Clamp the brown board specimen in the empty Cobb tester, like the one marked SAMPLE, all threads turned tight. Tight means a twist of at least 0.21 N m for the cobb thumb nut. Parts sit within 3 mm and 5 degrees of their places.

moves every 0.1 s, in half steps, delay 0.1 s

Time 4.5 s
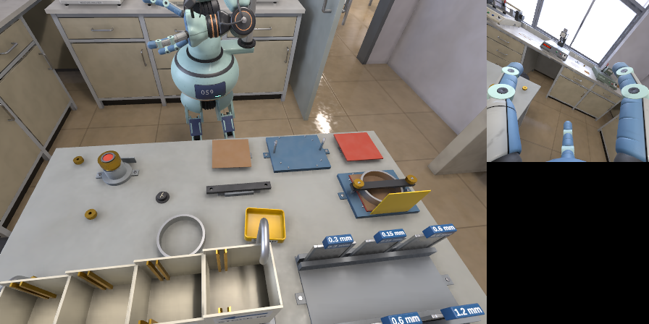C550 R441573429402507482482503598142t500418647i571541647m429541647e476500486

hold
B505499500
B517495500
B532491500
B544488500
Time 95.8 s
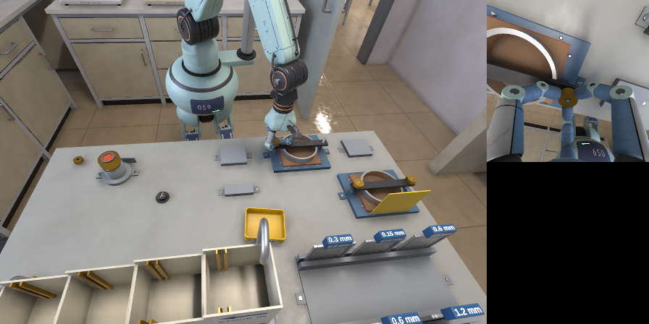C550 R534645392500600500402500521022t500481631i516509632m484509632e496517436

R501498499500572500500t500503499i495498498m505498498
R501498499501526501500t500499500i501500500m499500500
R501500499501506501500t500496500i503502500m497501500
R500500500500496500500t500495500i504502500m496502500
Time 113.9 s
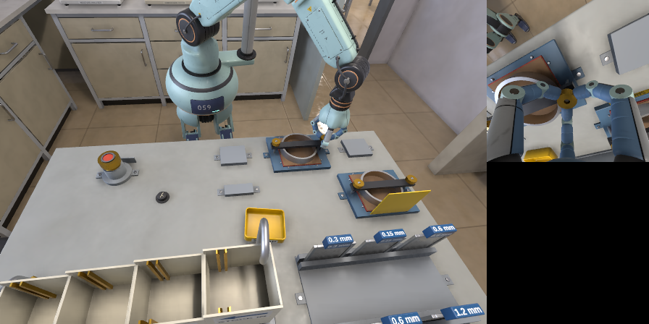C550 R576644397500600500556500417021t500481631i516507631m484508631e518531437

R497498503500620500500
R500496503500620500500
R500496503500618500500
R500496503500622500500
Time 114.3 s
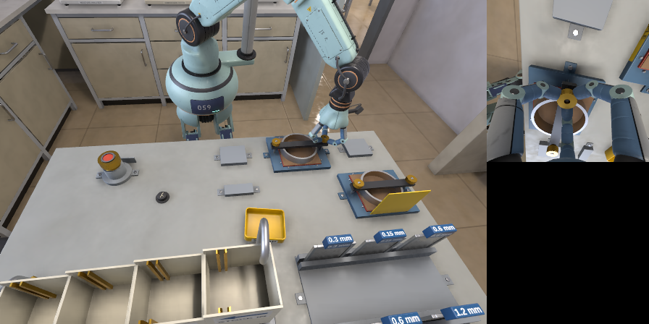C550 R576644397500600500470500404021t500481631i516508631m483508631e518531437

R500496503500620500500
R500496503500618500500
R503496503500620500500
R503496503499622501500
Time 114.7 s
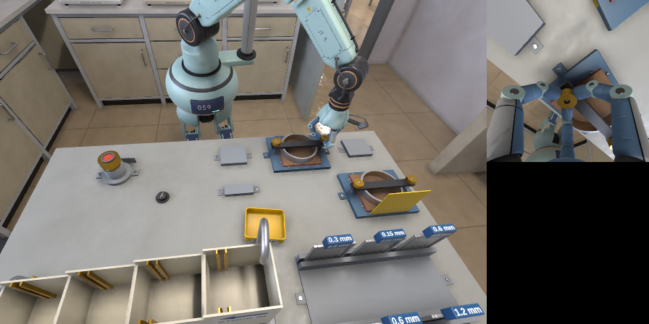C550 R576644397500600500407500463021t500481631i517507631m484508631e518531437

R503496503499614501500t500509495i492493494m508492494
R503496503500572500500t500503498i497497498m503497498
R503496500500526500500t500499500i501500500m499500500
R503496500500506500500t500497500i502501500m497501500
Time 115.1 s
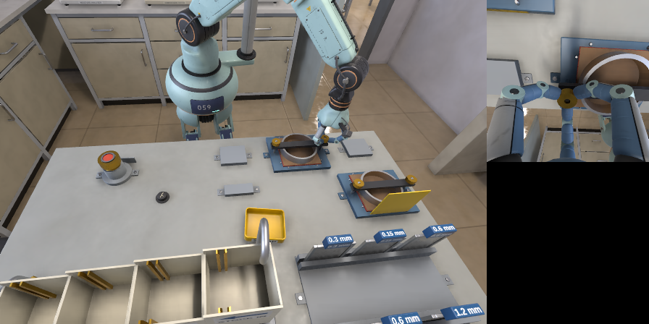C550 R576644397500600500407500537022t500481631i517508631m484509631e518531437

R503498500500494500500t500496500i503502500m496501500
R501498501500454500500
R500500500500412500500
R500500500500392500500
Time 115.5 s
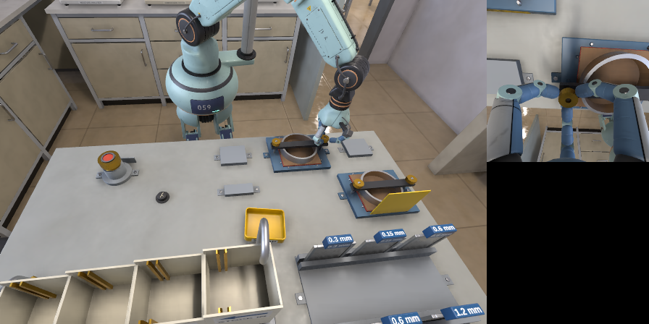C550 R576644397500600500404500527030t500477631i520510632m480510632e518531437

R500500500500390500500i500501500m500501500
R500500500500388500500t500499501i501502501m499501501
R500500500500386500500m499502501
R500500500501390499500
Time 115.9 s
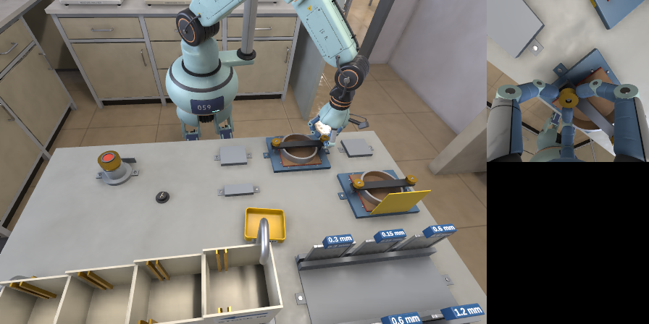C550 R576644397500600500415500447031t500476632i521511632m479511632e518531437

R500500500501390499500
R499500499499388499500i500501500
R500500500499388499500
R500500500500390500500
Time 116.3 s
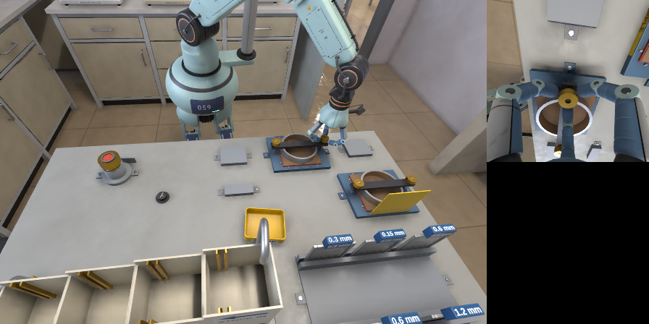C550 R576644397500600500482500402033t500475632i521512632m479512632e518531437

R500500500500390500500
R500500500500390500500
R500500500500388500500
R500500500500388500500
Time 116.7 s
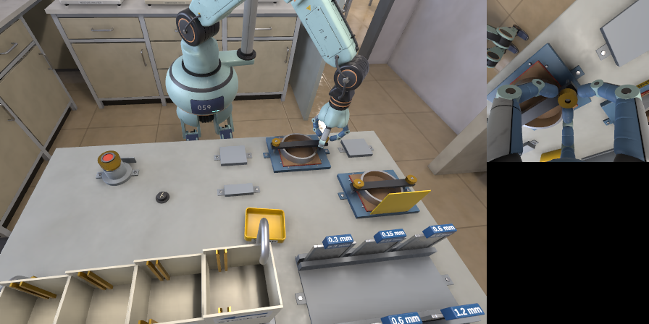C550 R576644397500600500560500420034t500475632i521512632m479512632e518530437

R500500500500390500500
R500500500500388500500
R500500500500388500500
R500500500500388500500
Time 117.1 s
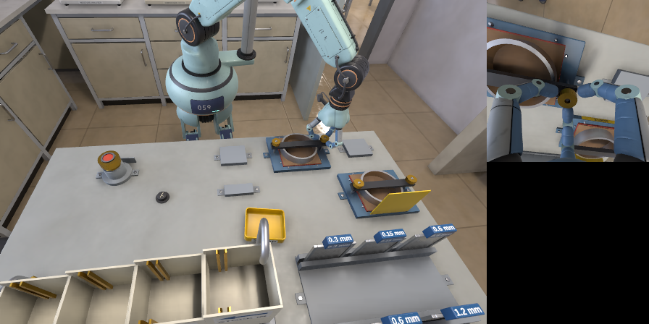C550 R576644397500600500600500491034t500475632i521512632m479512632e518531437

R500500500500388500500
R500500500499390499500
R500500500499388499500
R500498500500390500500
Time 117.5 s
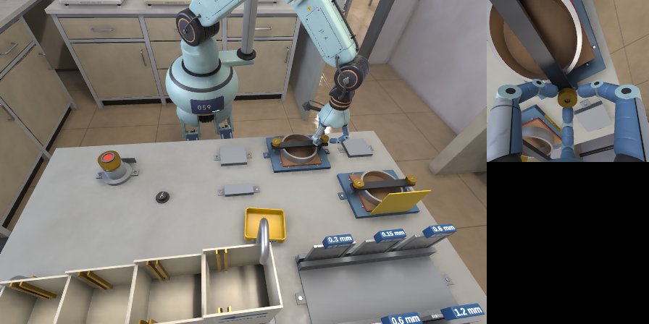C550 R576644397500600500573500568034t500475632i521512632m479512632e518531437

R500500500500390500500
R500500500500390500500
R500500500500390500500t500505500i496498500m504498500
R500500500499388499500
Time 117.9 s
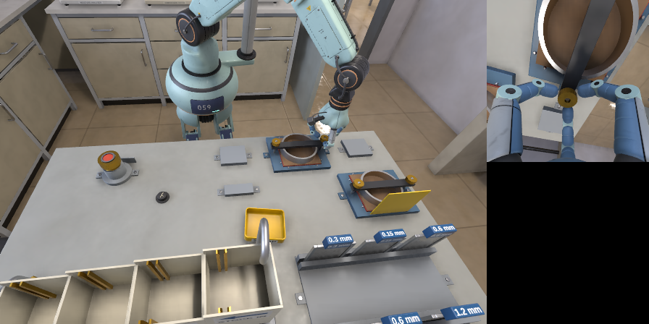C550 R576644397500600500499500600034t500475632i521512632m479512632e518531437

R500500500499398499500i496497500m504498500
R500500500500434500500t500503500i496497500m504497500
Rt500499500i500499500m501500500
Rt500503497i494496496m506497496
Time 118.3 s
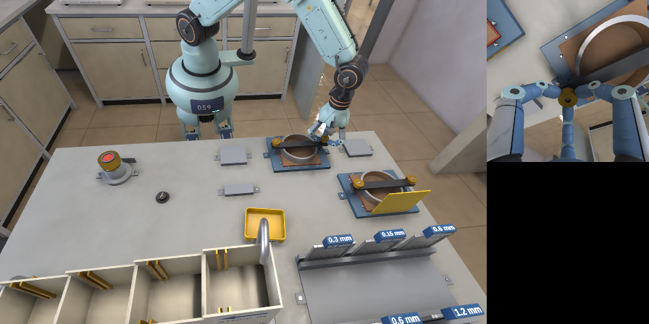C550 R576644397500600500435500576025t500479633i518510633m483510633e518531437

Rt500507495i489494492m510494492
R500500500500508500500t500508495i488493491m511493492
R500498500500550500500i489494492m510494493
R500498500500594500500i489494493
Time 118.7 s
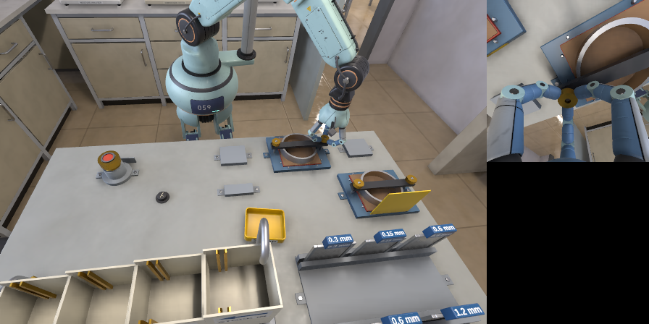C550 R576644397500600500435500576022t500480631i517509632m484509631e518531437

R500498500500614500500t500508496i488494492m510494493
R500498500500620500500t500509495i486493491m512493492
R500498500500620500500t500510494i485492489m514492490
R500498500501620501500t500511494i484492489m514491490
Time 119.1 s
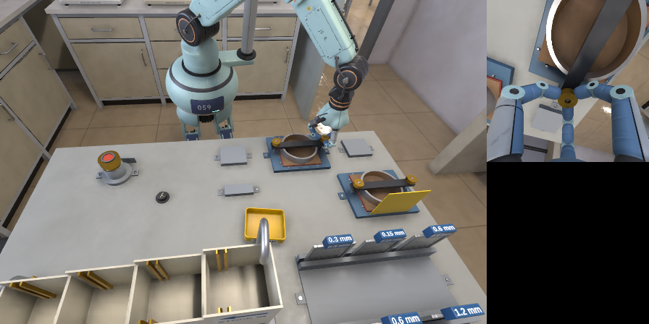C550 R576644397500600500508500600022t500481631i517509632m484509631e518531437

R500498500501622501500
R500498500500620500500
R501498501500620500500
R501498501501618501500
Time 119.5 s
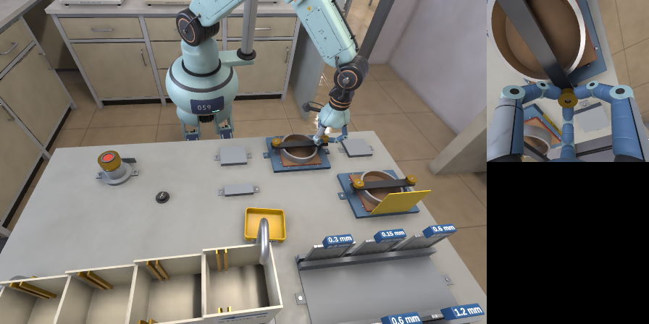C550 R576644397500600500584500555021t500481631i516509632m485509631e518531437

R500498500501620501500
R500498500500620500500
R500498500500620500500
R501498501501618499500
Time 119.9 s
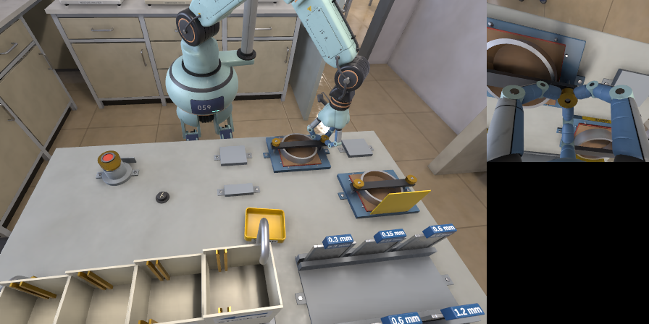C550 R576644397500600500595500469021t500481632i516509632m484509631e518531437

R501498501501620499500
R501498501500620500500
R501498501500620500500
R501498501500618500500
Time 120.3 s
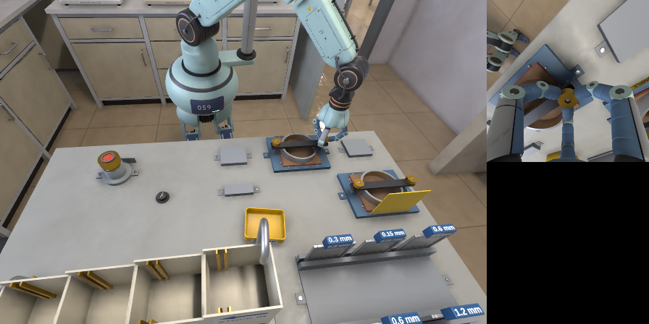C550 R576644397500600500535500406021t500481632i516509632m484509631e518531437

R500498500500620500500
R501498501500620500500
R501498501500618500500
R501498501500622500500t500510493i484492487m514489489
